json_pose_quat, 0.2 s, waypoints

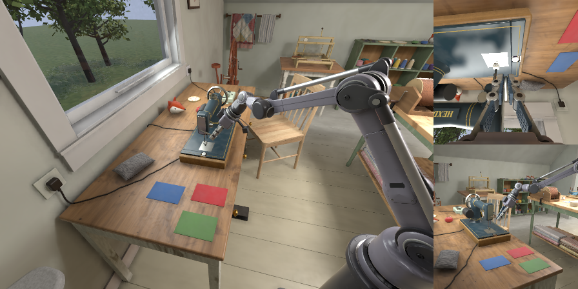R 674 77 154, 42 35 -84, -63 77 0, 8. Camera 74 434 640, 67 -42 -61, -53 -85 0
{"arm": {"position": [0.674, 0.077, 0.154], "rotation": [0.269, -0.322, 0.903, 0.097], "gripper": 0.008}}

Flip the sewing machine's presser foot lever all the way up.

{"arm": {"position": [0.672, 0.076, 0.177], "rotation": [0.235, -0.330, 0.911, 0.083], "gripper": 0.000}}
